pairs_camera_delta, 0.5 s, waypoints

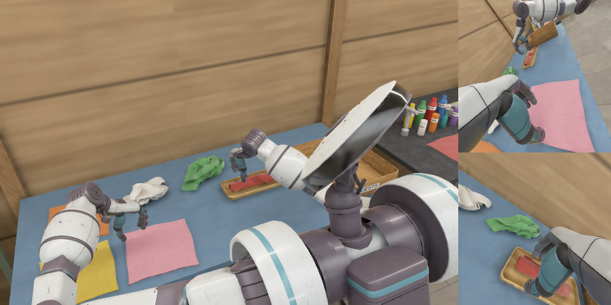R 48 92 1632, 5 84 55, -35 -50 79, 60, tips 21 18 154, 30 98 155, 6 98 155. L -351 285 1332, 4 84 55, -65 44 -62, 60, tips 21 -18 154, 30 -98 155, 6 -99 155. Base. Camera 1898, -4 -84 -55

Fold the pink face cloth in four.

R: position x=-125 y=+97 z=-126 rotation rx=+0.1 ry=+1.7 rz=+1.1 grip=+1 thumb thumb_x=+0 thumb_y=+0 thumb_z=+0 index index_x=+0 index_y=+0 index_z=+0 middle middle_x=+0 middle_y=+0 middle_z=+0 | L: position x=-9 y=+12 z=+19 rotation rx=-1.2 ry=-24.0 rz=-15.8 grip=+1 thumb thumb_x=+0 thumb_y=+0 thumb_z=+0 index index_x=+0 index_y=+0 index_z=+1 middle middle_x=+0 middle_y=+0 middle_z=+0 | base forward=+0 left=+0 turn_left=+0.0
